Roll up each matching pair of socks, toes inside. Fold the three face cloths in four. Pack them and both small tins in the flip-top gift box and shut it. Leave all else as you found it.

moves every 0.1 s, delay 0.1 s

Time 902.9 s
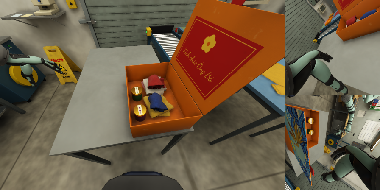C550 R565494324495554584403517483055t513506605i518573605m503574605e620515252 L401566326500600500445500416081t512511603i518411604m503411605e368535239 E500536

hold
hold
E497494
E489474
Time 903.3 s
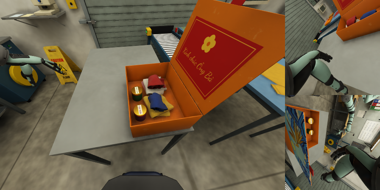C550 R565494324495554584403517483055t513506605i518573605m503574605e620515252 L401566326500600500445500416081t512511603i518411604m503411605e368535239 E500536

E478447
E470426
E470425
E478445
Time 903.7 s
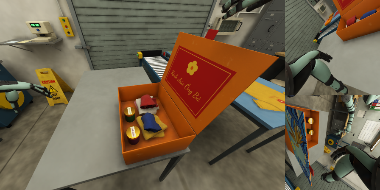C537 R557498327487554583405517475055t513506605i518573605m503574605e618520261 L393570315500600500453500412081t512511603i518411604m503411605e367540225 E495523

hold
hold
hold
hold
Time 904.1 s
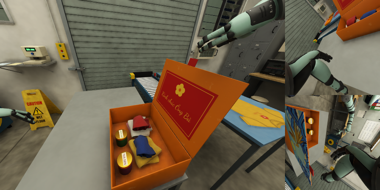C529 R551502329483554583406517469055t513506605i518573605m503574605e616523266 L388574308500600500458500409081t512511603i518411604m503411605e368544216 E491514

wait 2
R501502502500500501500t500502500i500499500m500498500
R502506506t500507500i500493500m500493500
R503509509499501502500i500492500m500491500
R504510511499501503500t500510500m500497500
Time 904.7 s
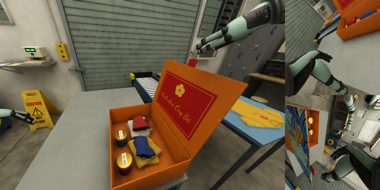C529 R551503331482554582406516469051t513508605i518571605m503571605e616524267 L388574308500600500458500409081t512511603i518411604m503411605e368544216 E491514

R504510511500500503500t500501500i500499500m500499500
R503511511500500502500t500503500i500496500m500495500
R502510511499501502500t500508498i500493499m500496499
R500509510t502524494i499483496m500492498
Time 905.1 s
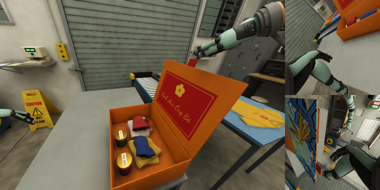C529 R552509336481554582405512470039t513514605i518565605m503566605e617527267 L388574308500600500458500409081t512511603i518411604m503411605e368544216 E491514

R499508509500500501500t500501500i500499500m500499500
R499506509m500500501
R499505509500500501500
R498505508
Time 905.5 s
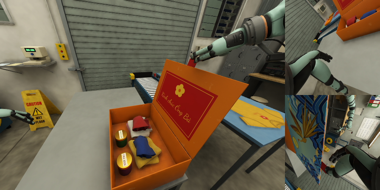C529 R552512341480554582405510470021t513525603i518556604m503561604e617528268 L388574308500600500458500409081t512511603i518411604m503411605e368544216 E491514

R498505508i500501500
R498505508
R498504507
R499503506500500501500
